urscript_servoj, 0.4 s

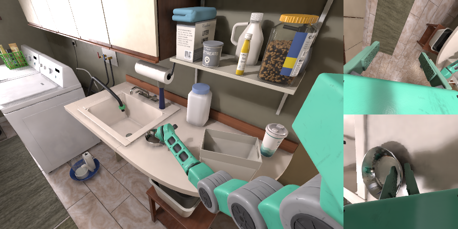R joints 52 35 -3 55 148 61 43, 409 -837 13, 19 -58 -79, -93 16 -34, 19. L joints -24 87 22 8 120 151 -58, 607 -42 479, 3 -6 -100, -35 -94 4, 104. Torso joints 595. Base. Head -79 36. Camera 217 -86 765, 15 -80 -58, -98 -19 0
servoj([0.9054, 0.6136, -0.0483, 0.9613, 2.5914, 1.0670, 0.7445]) # right
rq_move(207) # right
servoj([-0.4146, 1.5170, 0.3783, 0.1394, 2.0994, 2.6288, -1.0082]) # left
rq_move(0) # left
set_torso([0.595])
set_base([0.000, 0.000, 0.0000])
set_head([-1.3793, 0.6202])

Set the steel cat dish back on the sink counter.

servoj([0.9044, 0.6046, -0.0418, 0.9756, 2.5881, 1.0792, 0.7384]) # right
rq_move(181) # right
set_base([0.000, 0.000, -0.0003])
